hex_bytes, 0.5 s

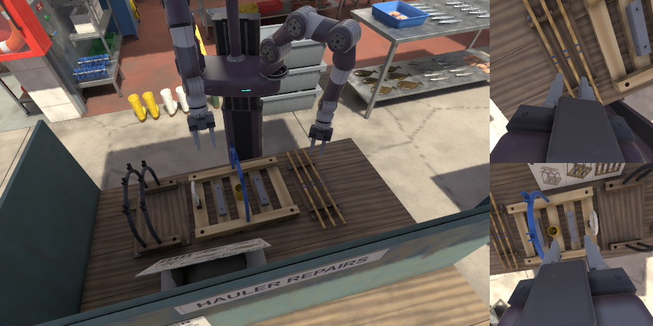R -181 673 692, 8 94 -34, -97 0 -23, 48. L 285 851 804, -12 94 -32, -93 1 37, 32. Base. Camera 1033, -4 75 66, 100 5 0

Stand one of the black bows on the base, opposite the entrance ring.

818CBD7EF7FA7E07E87D17FE8017FF800800800A85800800800
